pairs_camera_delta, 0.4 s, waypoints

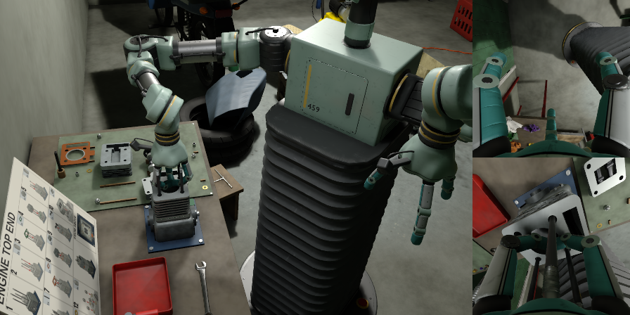R -169 73 1203, -1 79 62, 68 -45 59, 0, tips 0 -6 130, 4 2 130, -4 2 130. L 321 85 837, -3 77 64, -78 -42 47, 142, tips 0 82 147, 71 -41 147, -71 -41 147. Base. Camera 971, 3 -77 -63

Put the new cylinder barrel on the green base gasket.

R: position x=-2 y=+3 z=+5 rotation rx=+0.3 ry=+0.9 rz=+1.0 grip=+10 thumb thumb_x=+0 thumb_y=+14 thumb_z=-11 index index_x=-17 index_y=-10 index_z=-17 middle middle_x=+18 middle_y=-11 middle_z=-18 | L: position x=+0 y=-1 z=+0 rotation rx=+0.0 ry=+0.0 rz=-0.1 | base forward=+0 left=+0 turn_left=+0.0
